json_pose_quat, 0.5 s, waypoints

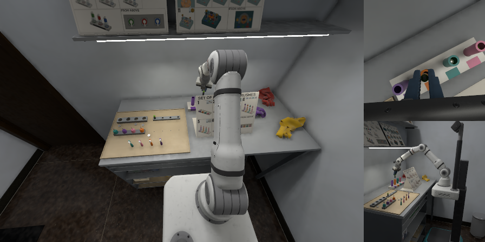R 770 -81 186, 39 -17 -90, -40 -92 0, 13. Base. Camera 0 144 759, 63 -4 -77, -7 -100 0
{"arm": {"position": [0.770, -0.081, 0.186], "rotation": [0.044, 0.956, -0.198, 0.213], "gripper": 0.013}, "base": [0.000, 0.000, 0.000]}

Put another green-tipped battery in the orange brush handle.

{"arm": {"position": [0.770, -0.083, 0.176], "rotation": [0.046, 0.955, -0.197, 0.215], "gripper": 0.000}}
